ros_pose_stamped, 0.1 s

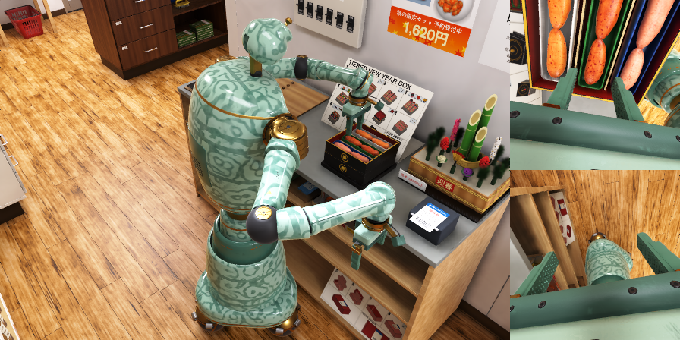R 165 -548 158, 1 0 -100, -94 -34 -1, 110. L 468 -38 161, 0 0 -100, -97 -26 0, 49. Base. Camera -406 -1123 1112, 30 70 -65, 91 -42 -4
right_pose: {position: {x: 0.1648, y: -0.5484, z: 0.1578}, orientation: {x: -0.818, y: 0.575, z: -0.004, w: 0.004}}
right_gripper: {position: 0.1100}
left_pose: {position: {x: 0.4681, y: -0.0383, z: 0.1608}, orientation: {x: 0.793, y: -0.609, z: 0.000, w: 0.001}}
left_gripper: {position: 0.0491}
base: {forward: 0.0000, left: 0.0000, turn_left: 0.000}

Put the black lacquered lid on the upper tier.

right_pose: {position: {x: 0.1647, y: -0.5477, z: 0.1586}, orientation: {x: -0.818, y: 0.575, z: -0.004, w: 0.004}}
left_pose: {position: {x: 0.4533, y: 0.0060, z: 0.1740}, orientation: {x: 0.793, y: -0.609, z: -0.002, w: 0.002}}
